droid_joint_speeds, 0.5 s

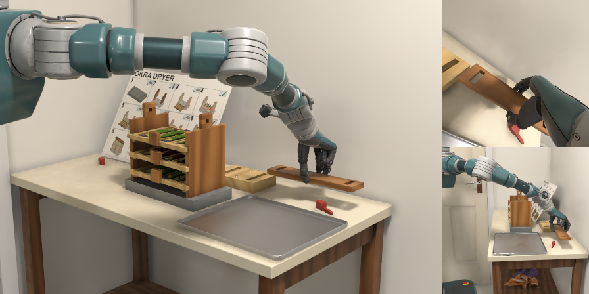R joints 88 65 -117 71 76 -29 36, 613 -485 847, 0 0 -100, 97 -26 0, 50, tips 15 24 123, 23 90 126, 6 89 125, -10 43 56, -22 42 51. Torso joints 703. Base. Camera -943 -1022 1342, 86 44 -25, 46 -89 0

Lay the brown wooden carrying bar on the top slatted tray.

[0.36, 0.26, 0.13, 0.81, -0.45, -0.64, 0.52, 0.62, 0.000, 0.000, 0.000, 0.000, 0.000, 0.000, 0.000, 0.000, 0.000, 0.000, 0.000, 0.000, 0.000, 0.000, 0.000, 0.007, 0.000, 0.000, 0.000]
